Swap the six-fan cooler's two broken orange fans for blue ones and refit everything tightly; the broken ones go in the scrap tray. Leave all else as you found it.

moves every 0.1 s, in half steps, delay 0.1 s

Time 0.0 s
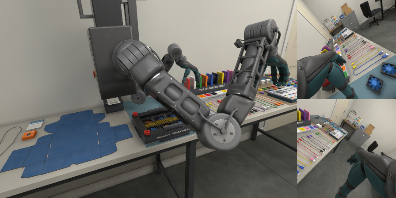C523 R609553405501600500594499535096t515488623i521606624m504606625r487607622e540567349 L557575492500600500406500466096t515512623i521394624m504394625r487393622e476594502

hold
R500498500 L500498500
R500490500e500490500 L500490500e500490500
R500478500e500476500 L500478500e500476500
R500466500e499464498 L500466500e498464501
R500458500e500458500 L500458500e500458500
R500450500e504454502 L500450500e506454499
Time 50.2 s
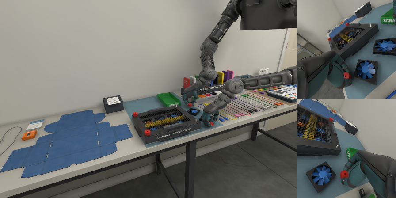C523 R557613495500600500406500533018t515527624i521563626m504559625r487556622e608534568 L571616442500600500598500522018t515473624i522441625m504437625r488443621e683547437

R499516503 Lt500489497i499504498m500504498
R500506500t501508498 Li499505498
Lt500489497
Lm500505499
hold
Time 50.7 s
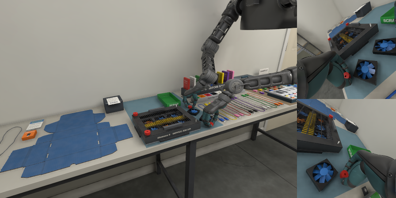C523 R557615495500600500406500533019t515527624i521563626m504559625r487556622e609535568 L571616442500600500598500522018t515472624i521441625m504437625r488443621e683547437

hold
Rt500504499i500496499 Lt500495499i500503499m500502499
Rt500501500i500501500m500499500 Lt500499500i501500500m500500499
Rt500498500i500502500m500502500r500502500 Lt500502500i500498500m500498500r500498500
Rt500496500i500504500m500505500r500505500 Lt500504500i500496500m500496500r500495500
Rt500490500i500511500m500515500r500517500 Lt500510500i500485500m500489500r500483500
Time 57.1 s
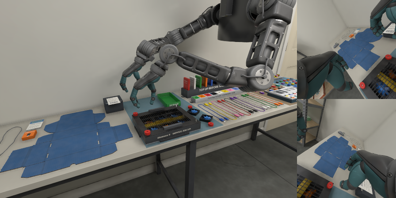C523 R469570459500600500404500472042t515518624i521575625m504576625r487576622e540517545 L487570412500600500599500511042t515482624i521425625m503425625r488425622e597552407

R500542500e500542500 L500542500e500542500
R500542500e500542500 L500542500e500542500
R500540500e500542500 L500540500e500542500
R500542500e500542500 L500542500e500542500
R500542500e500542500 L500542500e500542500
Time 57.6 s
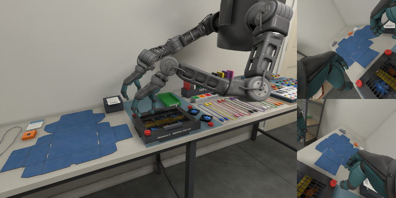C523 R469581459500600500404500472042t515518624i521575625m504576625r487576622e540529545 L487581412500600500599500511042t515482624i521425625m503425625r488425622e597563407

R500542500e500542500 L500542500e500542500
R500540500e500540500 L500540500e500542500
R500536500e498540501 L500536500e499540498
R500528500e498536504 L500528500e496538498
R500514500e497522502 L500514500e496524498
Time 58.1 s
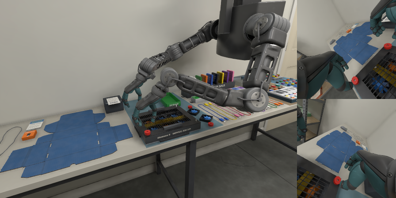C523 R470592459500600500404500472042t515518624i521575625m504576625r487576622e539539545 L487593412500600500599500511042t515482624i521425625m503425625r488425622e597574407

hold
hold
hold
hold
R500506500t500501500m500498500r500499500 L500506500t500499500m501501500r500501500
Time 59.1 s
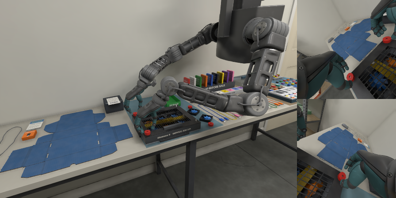C523 R470603460500600500404500472033t515523624i521572625m504571625r487571622e539540545 L488603413500600500599500511031t515476624i521430625m504430625r488429621e599577408

R519514545t501509498i500495499m500497499 L522512575t501491498i499505499m500503499
R522506510t500498500i500501500m501500500r500498500 L522506534t499503501i500499501m500501500
R527504454t500506499i499495499m500498499r500495500 L517506465
R531500413t499495502i500499501m500501501r500501500 L515500410r500506499
R529500402t499496501r500502500 L511500399t500502500m500499500r499509499
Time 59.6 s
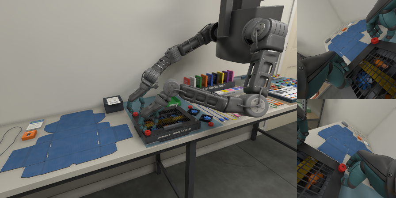C523 R473604461499600500404499473029t516528623i519576625m504569625r487568622e540541545 L490604418499600501600501510031t515475624i521430626m505429626r488423622e603578408

R494502441i501495500 L482504429r500505499
R446504499i500499500 L446504478i499506499r500499500
R428498563e485484518 L442498543
R454494589e465488580 L473496585i500500499
R514500580e468498604 L529502594
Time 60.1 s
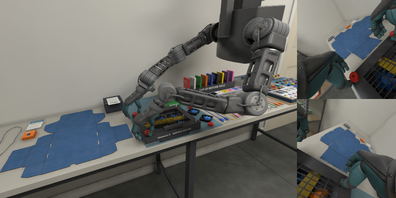C523 R466604456500600499404500472035t524520625i521570626m504570626r487571622e539538541 L483604411500600500599500511036t508480624i521430626m504429625r488429621e596576410

R546502563t490504500e480506590 L556502581t510493500
R546500503t492505500e496506525 L543500514t504497500
R540500433t498502500e509502456 L526500441t501499500
R532498403t499500500e517498421 L515498401t499500500r500503500
R531498401 L509500396r498508499
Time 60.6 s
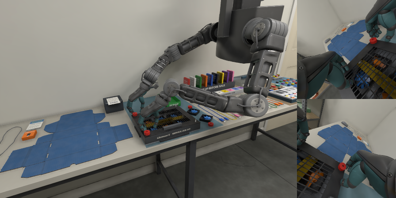C523 R473604459499600501404499473036t514524625i520576626m503574627r487571622e539539545 L490604416499600501600501509034t516476624i521430625m505424626r488424622e603578408

R495504440t501499500i502492499 L484504424m499506499r499507499
R450506497t501500500i501499500m501496499 L449504472i498507499r499501500
R431500561m500499499 L443500542i499503500m500501500
R455496591 L472498588r500499500
R514500580e472508604 L526502593
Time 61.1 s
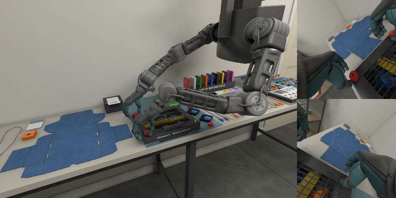C523 R466604456500600499404500471036t522519625i522570626m504570625r487571622e539538542 L483604411501600500599500511036t507481624i521430625m504430625r487430622e596576409

R546502559t490506499e482508589 L556502581t512493500
R547500498t494504499e495502524 L545500513t504497500
R541502435t499501500e509502456 L525498439t501499500
R531498406 L514498400t499500500
R531498399i501495499 L509500396r499507499
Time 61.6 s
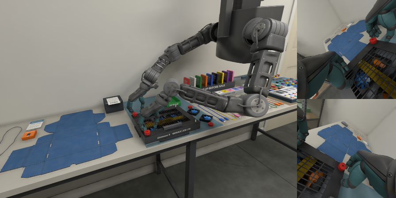C523 R473604462499600501404499474035t514524624i520578626m504570625r487571622e539539545 L490604418499600501600501510032t516477624i521430625m504429625r489422623e603578408

R494502439i501491499 L485504426r500506499
R450504497i500498499 L448504474r500501500
R432502562 L443500542
R455496586i500501500 L470496580
R504502551e480504562 L515500549
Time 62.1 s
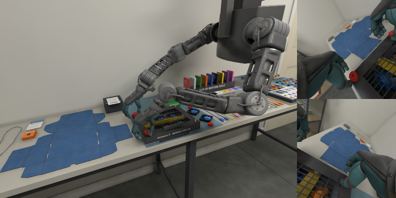C523 R466604456500600499404500471035t522519625i521569625m504570625r487571622e539538541 L483604411501600500599500511037t507481624i521430625m504430625r488430622e596575409

R527502514t490506499 L532500507t511493500
R523498484t493506498 L523498480t505495500
Rt499501499 L511498480t501499500
Lt499500500
R499500505
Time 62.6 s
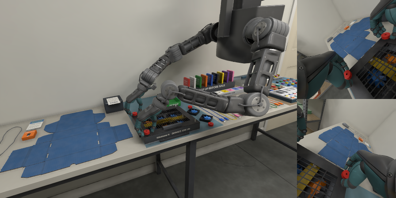C523 R471604459500600499404500472031t514524624i521570625m504570625r487571622e539538544 L488604412500600500599500511031t516476624i521430625m504430625r488430622e600577408

hold
hold
hold
L500500500
R501500502
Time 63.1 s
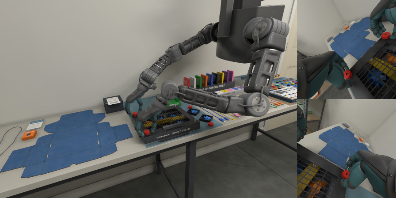C523 R470604459500600500404500472031t514523624i521570625m504570625r487571622e539538544 L488604413500600500599500511032t515477624i521430625m504430625r488430622e600577408

hold
R501500502
hold
hold
hold
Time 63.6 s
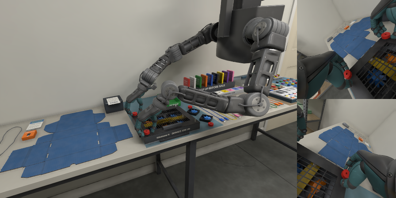C523 R471604460500600500404500472031t514523624i521570625m504570625r487571622e539538545 L488604413500600500599500511032t515477624i521430625m504430625r488430622e600577408

R508500530 L510500545
R517500553 L518500580
R519502521 L518502543
R526504462 L516504472
R531500413 L515502415r501506499
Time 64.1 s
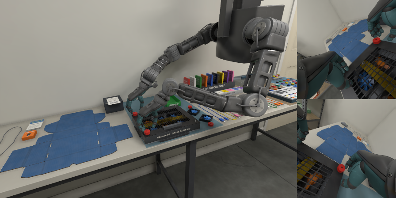C523 R473604465500600500404500472033t514523624i521573626m504570625r487571622e538540549 L490604422500600501599500511032t515477624i521430625m504430625r487425622e602578409

R530500404i501494499e517490418 L510500406r500506499
R491504445i500492499 L480504438
R444504500i500499500m501495499 L445504481r499500500
R431498561m500499500r501497499 L443498545
R457496590 L474498587r500499500
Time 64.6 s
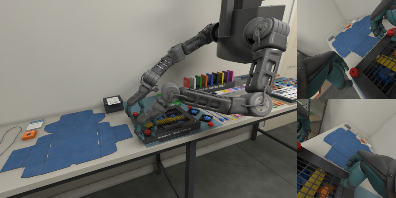C523 R468604454500600500404500472031t515523624i521569625m504570625r487571622e540537538 L484604407501600500599499511032t514477624i521430625m504430625r487430621e595575408

R512502581t497503500i500501500 L528502597
R543502563t490507500e483510586 L555502586t513493501
R547498498t495505500e496502525 L543500514
R540500433t499501500e507498457 L524498438t501499500
R530498404 L513496402
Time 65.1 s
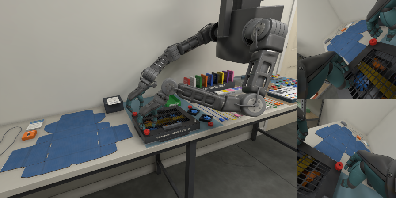C523 R473604464499600501404500473032t514524625i519573625m504570625r488570621e538539550 L490604421500600501600500510031t516476624i521430625m504430625r489423622e602578409

R529498402i501497500 L507500401
R493502444i502492499 L482504429r499504500
R448504498i501498500m501495499r501497500 L449504476r500501500
R433500560 L444498544
R457498590 L474498587
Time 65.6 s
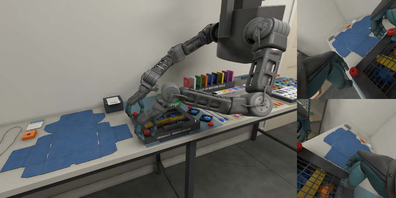C523 R467603455500600499404500472034t518520625i521570625m504570625r488571621e540537538 L483604409501600500599499511035t511480624i521430625m504430625r488430622e595575408

R512502581e473506601 L526502593
R542502561t490507499m500501500e484508588 L553500583t512491500
R548498495e499506522 L542500513t504496500
R540502433t500501500 L527498438t500499500
R529500407 L513498402
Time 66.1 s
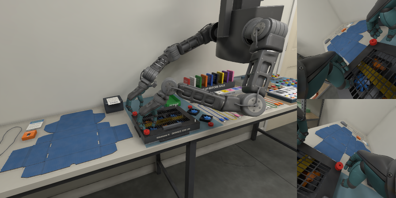C523 R473604465499600500404500473032t514524624i520571626m504571625r488571622e538539550 L490604422500600501599500510031t516476624i521430625m504430625r489427622e602578409

R529498402i501496499 L507500401
R493502444i501492499 L482504429
R447506501i500498500m500495499 L448504477
R430502563i500501500 L443500545
R455498591i500501500m500499500e473502578 L474498587
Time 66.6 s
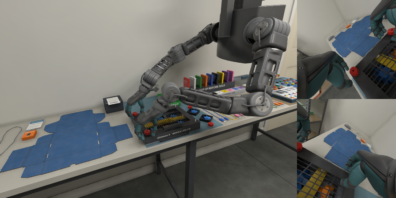C523 R468604454500600500404500472031t515523625i521569625m504570625r488571622e541538538 L484604408501600500599499511033t514478624i521430625m504430625r488429622e595574407

R514502580e472508604 L526500593
R546504559t491509499 L553500583t513491500
R550500494t497504499 L544500512t505496500
R540500433t500501500 L526500437t501499500
R529498407 L512498405t499501500
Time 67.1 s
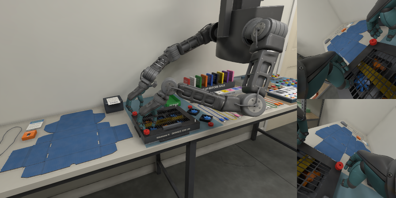C523 R473604465500600500404500472031t514524624i520571625m504570625r488571622e538540550 L490604422500600501599500510031t516476624i521430625m504430625r489427622e602578409

R530498409i501496500 L511502411
R505506476i501495499 L500504463
R466508545i500499500 L475506521
R455504563r500496499e486492531 L468502541
R477502532e491490517
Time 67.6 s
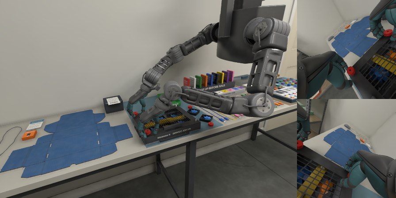C523 R471604459500600500404500472032t515524625i521570625m504571625r488572622e539539545 L488604412500600501599500511032t515477624i521430625m504430625r488429622e599576407

Re498498501
L505500493
hold
Rr500501501
hold
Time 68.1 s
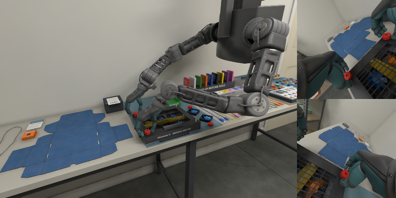C523 R470604460500600500404500472031t515524625i521570625m504570625r488570621e539539545 L487604413500600500599500511032t515477624i521430625m504430625r488429622e599576408

hold
R501500497
R501500497 L500500500
L501500497
hold
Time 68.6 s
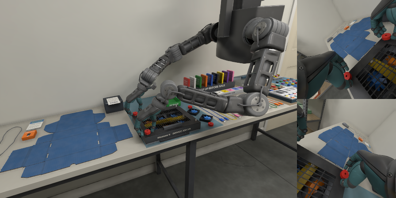C523 R470604459500600500404500472032t515524625i521570625m504570625r488571622e539539545 L487604413500600500599500511032t515477624i521430625m504430625r488429622e599576407

hold
hold
R502500496t500506500i500495500m500495500r500494500 L503500501t500495500i500505500m500505500r500505500
R505500493 L504500500
Rt500506500i500494500m500495500r500494499 Li500505500m500505500r500505500
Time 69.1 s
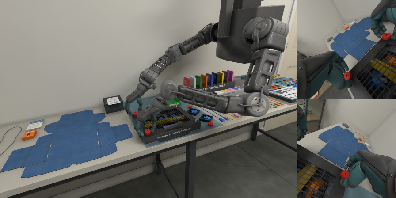C523 R471604459500600500404500472024t515527625i521567626m504566625r488567622e539539544 L488604413500600500599500511026t515474624i521434625m504434625r488433622e600577407

Rt500501500i500494500m500495500r500494499 Lt500501500i500505500m500505500r500505500
Ri500494500m500499500r500494500 L500500500i501500500m500505500r500505500
R500500500500498500500t500504498i500498499m500499499r500495500 L500500500500498500500i500499500m500505500r500505500
R503500501500484500500t501511498i500498499m500499499 L503500501500484500500t500495499i500503499m500501499r500504500
R501500502500470500500t501515496i500496498m500497499 L501500502500470500500t500491498i500506498m500501498
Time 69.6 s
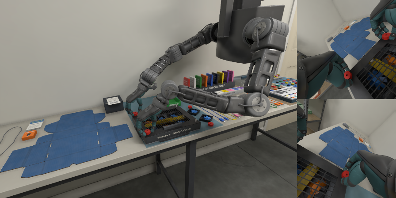C523 R471604458500600500405500470021t515528625i521563626m504565625r488560622e539539545 L488604412500600500599500513024t515475624i521435626m504438626r488440622e600577408

R501500502500464500500t501511498 L501502502500464500500t500493499i500505499m500501499
R500498500500466500500 L500500500500466500500t501494499m500503499
R500498500500478500500t499511497i500494498m500496499 L500498500500478500500t502493499i499505499m500504499
R499496498500490500500t499513496i499493498 L499496498t503492498i499506498m500505498
R499492498 L501494497i499505499
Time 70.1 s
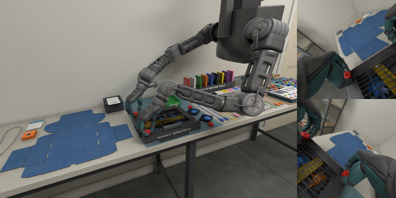C523 R471604459500600500415500447019t516530625i521563625m504565626r488559621e538539549 L488604413500600501593500537021t514472624i521436625m504436626r488441622e598579413

R497490499m501496498 L501492497t502492498i500506499
R498492501t498512496m501495498 L499492498t502491498i500506498
Lt502489498i500507498m500506498
Lt502489497
hold
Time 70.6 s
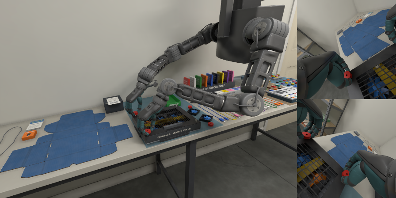C523 R471603458500600500416500446019t516530624i521564625m504565625r488559621e538539549 L488603413500600501593500537020t515472624i522437625m504437626r488441622e598578413

hold
R498500501 L500502500
R498504501 L500506500
R498506501 L500506500
R498504501 L500504500
R498502501 L500502500
Rt497512496 L500502500
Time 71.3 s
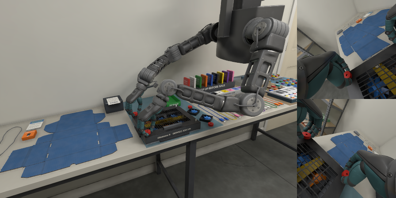C523 R471604458500600500416500446019t516530624i521563625m504565625r488559621e538539549 L488604413500600500593500537020t515471624i522437625m504436626r488441622e598579413

hold
hold
Rt499506498i500497499m500498499 Lt501495499i499504499m500503499
Rt501500500i500501500m500499500 Lt500500501i500501500m500501500
Rt500498500i500502500m500502500r500502500 Lt500502500i500498500m500498500r500498500
Rt500496500i500504500m500505500r500505500 Lt500504500i500496500m500495500r500495500
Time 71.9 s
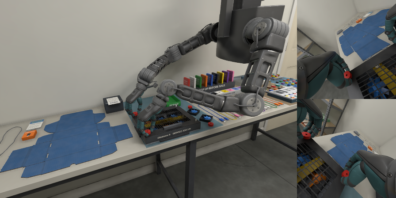C523 R471604458500600500416500446022t517528624i521565625m504565626r488559621e538539548 L488604413500600500593500537022t515473625i522436626m503436626r488441622e598579413

Rt499495500i500506500m500507500r500511500 Lt500505500i500493500m500493500r500488500
Rm500504500 Lt500504500
Rt499498500 Lt500501500
Lm500500499
R502500499500506500500r500501500 L500500500500504500500i499500500
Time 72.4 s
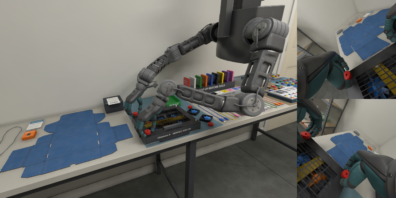C523 R471604459500600500415500447032t516524624i521570625m504571625r488570621e538539549 L488604413500600500593500537033t515477624i522429626m503429625r488429622e599579413

R502500499500518500500 L500500500500516500500
R502500499500524500500 L500500500500524500500
R502500499500528500500 L499498498500528500500
R500500500500526500500 L500500500500528500500
R498500501500524500500 L500500500500524500500
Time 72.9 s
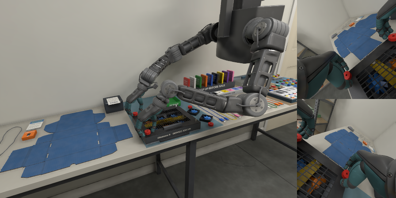C523 R471604459500600500406500467032t515523624i521570625m504571625r488571621e539539546 L488604413500600500599500516032t515477624i521429626m503430625r488429622e600577409

R505500516500516500500e495496512 L507500524500516500500
R515500547e486500556 L522498566
R520500539 L526500561
R525502488 L521502497m501502500
R532502431i500494499 L517504434r501508499
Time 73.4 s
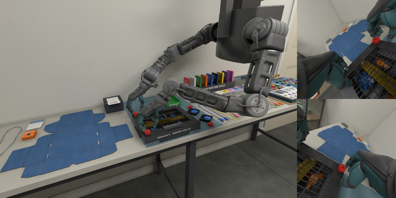C523 R473603464499600500404499472035t515523624i520577626m504571625r488571621e538540551 L491604421499600500599501510032t515477624i521429626m504429625r488422623e603579409

R537502405499500498500i501491499 L518502404r500510498
R514504425i501488499 L501504414r499510498
R464506474i500497500m501493498 L462506455i500506499m499505499r500501500
R431504537i500501500r500496500 L440502516r500498501
R436496581i500503500m500499500r500499500e478496554 L451496570i500501500
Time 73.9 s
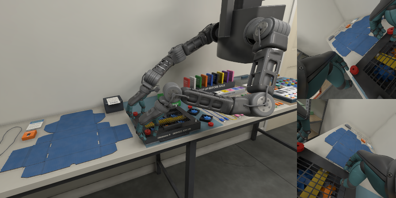C523 R469604453500600500404500472031t515523624i521568625m504570625r488571622e542538536 L485604407500600500599500511032t515477624i521430625m504430625r488431621e598575406

R486498584e470506596 L501500590
R537504569t493505499m500501500e479512600 L548504588t505494500
R552500523t496507499 L554502541m500499500
R547500457t499502500 L535498468
R533500416 L518500416
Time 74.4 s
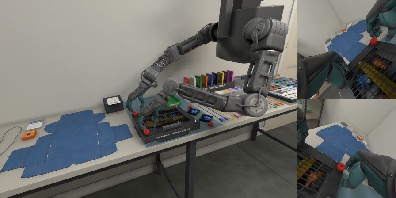C523 R473604465499600501404499473033t514524624i519573625m504571625r488571622e538540551 L491604422499600501600500510032t515477625i521430625m504429625r490425623e603579409

R536500398 L515500394r499505499
R521500405t501499500i503493500 L498500388r495506499
R477500440i502488499 L464500414m499503500r497511498
R447502505i501496500m501492499 L450500485m499505499r499502499
R442500580i501500500m500498500e479496551 L459500570m500501500r500499500
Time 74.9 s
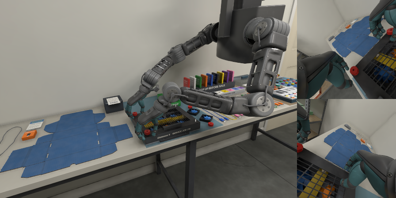C523 R470604451500600499404500472031t515523624i521569625m504571625r488571622e542538535 L486604406500600500599500511032t515477625i521430626m504430626r487431621e598575406

R476500583i500502500 L492502578
R522502526t493502500 L527502526
R532504500t489502500 L532504495t515497501
R519500489t494502499 L516500484t505498500
R506498487t499501500 Lt500499500
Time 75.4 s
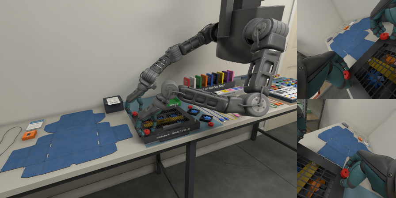C523 R471603459500600500404500472032t515523624i521571625m504570625r488571622e539539545 L488604413500600500599500511032t517477625i521429626m504429626r487430621e600577407

Lt498500500
hold
hold
hold
hold
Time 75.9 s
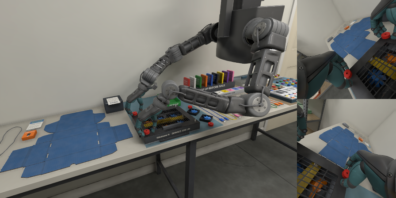C523 R471603459500600500404500472032t515524625i521571625m504570625r488571622e539539545 L488604413500600500599500511032t515476625i521429626m504429626r487430621e600577407

hold
R499502503 L501502502
hold
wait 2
R497500499t500506500i500495500m500495500r500495500 L495500503t500494500m500506500r500505500
R493500500 L492500507
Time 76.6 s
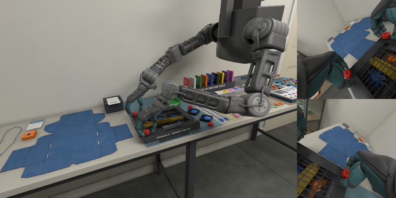C523 R471604459500600500404500472027t515526625i521568625m504568625r488568622e539539545 L488604413500600500599500511028t515474625i521430626m504432626r487432621e600577407

Rt500506500i500495500m500495500r500495500 L491500505m500506500r500505500
Rt500505500i500495500m500501500r500495500 L497500502t500495500m500501499r500505500
Rt500500499i500495500r500495500 Lt500497499i500502500m500501499
Rt500504499i500498500m500498500r500495500 Lt501492498i500505499m500502499
Rt501508497i500496498m500496499 Lt501488496i500507498m500505498
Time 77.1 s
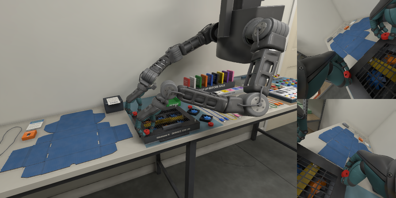C523 R470604459500600500404500472022t515528625i521565626m504566625r488561622e539539544 L487604414500600500599500511022t515471624i521433625m504434625r487438621e599577408

Rt501509498 Lt501487496i500506498
Rt501507498i500497499 Lm500506498r500501500
Rt501508498i500496499
R498496501t501509498i500495499m500497499 L497496499
R498494501 L497494499
R498492501 L497490499
R497490499t500510497i499493498m500496499 L497488499
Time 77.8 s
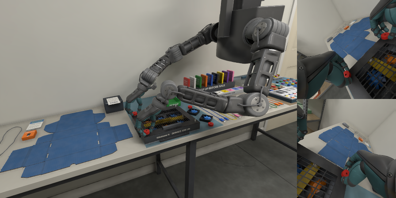C523 R470603459500600500404500472020t515530624i522565625m504566625r488560622e539539545 L487604414500600500599500511020t516469624i521435624m503435625r487439621e599577407

Rt500511497m500495499
Rt501512497i499493498
hold
L498500501
Rt500512497
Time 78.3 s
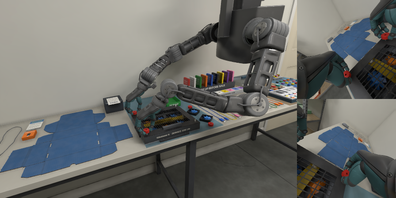C523 R470602459500600500404500472019t515531624i521565625m504565626r488560622e539539545 L487603413500600500599500511020t516469624i521435624m503435625r487439621e599576407

hold
R498498501
hold
Lt499489497
hold
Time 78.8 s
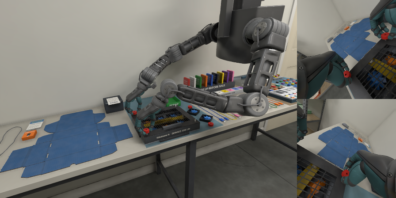C523 R470602459500600500404500472020t515530624i521565625m504566626r488560622e539539545 L487603413500600500599500511020t516469624i521435624m503435625r487439621e599576407

hold
hold
Re511522496
R498500501e519538493
R500504500e523542491
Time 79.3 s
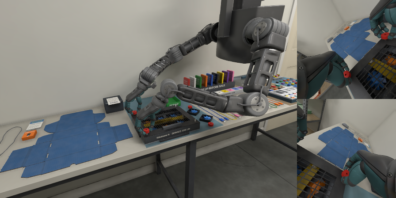C523 R470602459500600500404500472019t515530624i521565625m504565626r488560622e541543544 L487603414500600500599500511020t515469624i521435624m503435625r487439621e599576407

Re524538489
Re524536486
Re527534482
Re528534481
R500502500e529530479
